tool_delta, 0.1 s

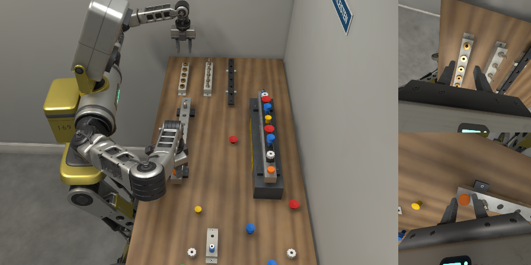R -99 1045 844, 0 100 0, -46 0 89, 34. L -87 982 1535, 0 100 0, 100 0 -6, 44. Base. Camera 1113, -1 71 70, 100 2 0

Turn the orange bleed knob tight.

R500500500500500445500 L500500500500500500500 B500500500
